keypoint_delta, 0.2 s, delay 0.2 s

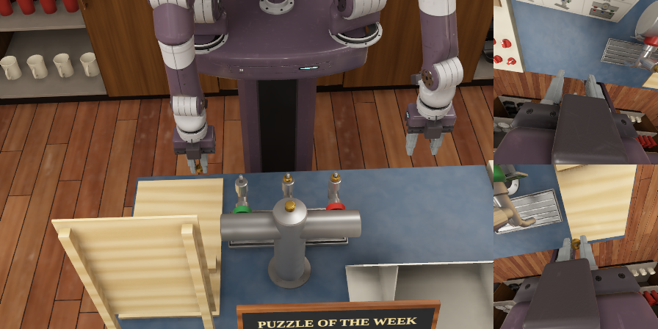R -173 1097 923, 0 100 1, -100 0 0, 18. L 348 1009 883, 0 100 1, -100 0 1, 44. Base. Camera 1326, -4 76 64, 100 5 0

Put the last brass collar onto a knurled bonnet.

R561436459482500499518500499 L500500500 B500500500
